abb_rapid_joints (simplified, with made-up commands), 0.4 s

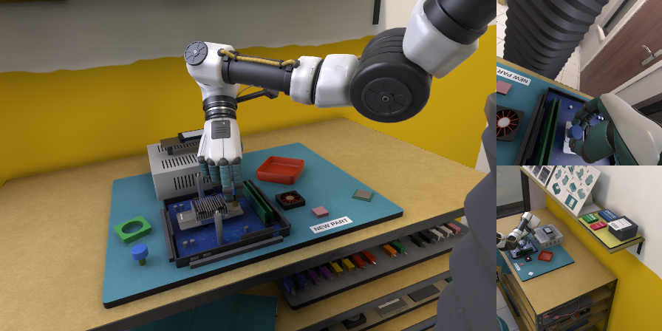R joints 27 28 70 61 -113 -106, 418 -357 67, 0 0 -100, -29 96 1, 17, tips 14 29 124, 24 61 125, 6 61 125, -10 43 56, -22 42 50. Torso joints 455. Base. Camera 233 118 356, 28 -86 -42, -96 -27 -7
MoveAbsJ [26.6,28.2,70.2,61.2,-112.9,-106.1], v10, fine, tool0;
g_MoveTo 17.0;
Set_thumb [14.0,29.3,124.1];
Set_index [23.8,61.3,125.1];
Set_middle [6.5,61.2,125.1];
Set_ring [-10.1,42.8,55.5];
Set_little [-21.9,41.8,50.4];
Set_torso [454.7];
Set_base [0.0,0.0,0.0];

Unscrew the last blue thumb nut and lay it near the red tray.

MoveAbsJ [24.7,29.5,72.9,63.7,-110.3,-101.4], v30, fine, tool0;
g_MoveTo 4.1;
Set_thumb [13.7,29.2,124.1];
Set_index [23.8,61.8,125.1];
Set_middle [6.5,61.9,125.1];
Set_ring [-10.4,42.8,55.3];
Set_little [-21.4,41.3,51.3];
Set_base [-0.1,0.0,0.0];
